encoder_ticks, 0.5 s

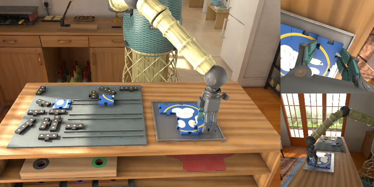R joints 108 -12 42 65 -45 -57 139, 822 233 42, 1 0 -100, 100 9 1, 71. Torso joints 682. Base. Camera 1680 -42 725, -85 -1 -53, -3 100 2
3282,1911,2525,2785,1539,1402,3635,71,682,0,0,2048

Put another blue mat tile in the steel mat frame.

3277,1909,2522,2781,1539,1405,3634,68,682,0,0,2048
